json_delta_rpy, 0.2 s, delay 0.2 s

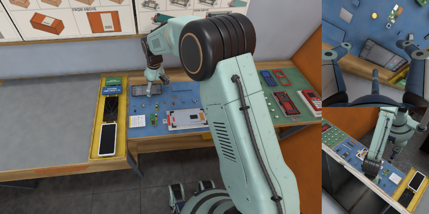R 548 180 877, 1 0 -100, 0 100 0, 106, tips 0 -61 146, 53 30 147, -53 30 147. Base. Camera 42 203 1488, 53 -6 -85, -10 -99 0

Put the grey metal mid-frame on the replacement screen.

{"arm": {"position": {"x": 1.8, "y": 1.4, "z": -3.2}, "rotation": {"roll": 0.4, "pitch": 0.1, "yaw": 0.2}}}
